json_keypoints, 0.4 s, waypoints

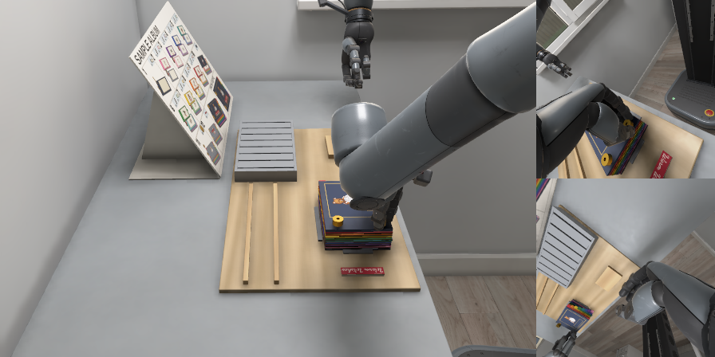R 490 -329 150, -9 96 -26, 2 -26 -97, 15, tips 17 31 124, 25 63 125, 6 62 125, -13 40 66. L 451 99 71, 1 -1 -100, 38 93 0, 9, tips 17 -32 123, 25 -58 125, 6 -58 124, -14 -42 57. Base. Camera 551 816 582, 10 -84 -53, -99 -11 -1
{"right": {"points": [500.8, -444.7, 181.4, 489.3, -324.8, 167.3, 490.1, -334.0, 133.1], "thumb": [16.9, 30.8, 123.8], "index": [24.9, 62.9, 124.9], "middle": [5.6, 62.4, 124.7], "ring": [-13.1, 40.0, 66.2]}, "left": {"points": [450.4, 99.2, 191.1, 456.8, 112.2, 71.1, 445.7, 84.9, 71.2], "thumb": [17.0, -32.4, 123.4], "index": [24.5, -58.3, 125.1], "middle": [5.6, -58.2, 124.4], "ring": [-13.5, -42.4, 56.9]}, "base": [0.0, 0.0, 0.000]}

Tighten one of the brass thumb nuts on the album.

{"right": {"points": [500.6, -445.0, 181.1, 489.0, -325.0, 167.3, 489.8, -334.2, 132.8], "thumb": [17.0, 30.7, 123.8], "index": [25.2, 63.2, 124.9], "middle": [5.6, 62.1, 124.7], "ring": [-13.3, 39.9, 66.5]}, "left": {"points": [451.8, 98.0, 190.8, 461.5, 102.3, 70.9, 443.1, 94.5, 70.7], "thumb": [18.1, -42.7, 120.8], "index": [23.6, -52.6, 123.2], "middle": [5.6, -54.2, 122.8], "ring": [-13.3, -42.0, 57.0]}, "base": [0.0, 0.0, -0.001]}
